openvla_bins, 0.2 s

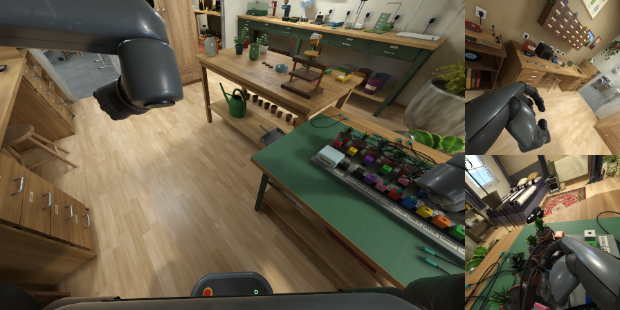R 667 102 509, 43 -13 89, 69 69 -23, 0, tips 16 35 107, 25 55 108, 6 45 63, -14 42 56. L -253 -152 384, -21 -39 90, 90 -43 3, 5, tips 17 -31 108, 25 -61 109, 6 -44 75, -13 -40 66. Base. Head -1 47. Camera 525, 0 -68 -74

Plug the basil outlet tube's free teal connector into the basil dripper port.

128 125 125 128 128 128 1 126 123 130 128 132 131 128 128 128 128 128 127 128 128 128 128 128 128 12 128 128 128 128 128 128 128 128 128 128 128 128 128 128 128 128 128
